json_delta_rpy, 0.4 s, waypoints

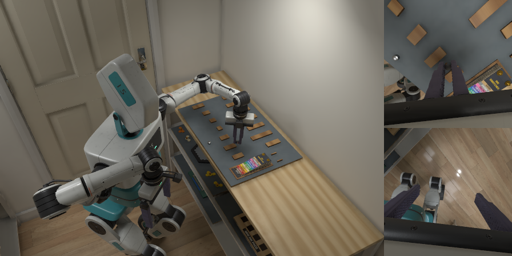R 297 -224 249, 0 0 -100, 0 -100 0, 128. L 409 372 75, -1 -1 -100, 97 24 -2, 15. Base. Camera 726 -838 1308, -31 67 -68, 92 39 -3

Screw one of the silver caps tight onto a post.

{"right": {"position": {"x": 0.0, "y": -0.2, "z": 0.0}, "rotation": {"roll": 0.1, "pitch": 0.1, "yaw": 0.0}}, "left": {"position": {"x": 115.9, "y": -35.1, "z": 0.0}, "rotation": {"roll": 0.2, "pitch": -0.9, "yaw": 27.2}, "grip": 0.08}}
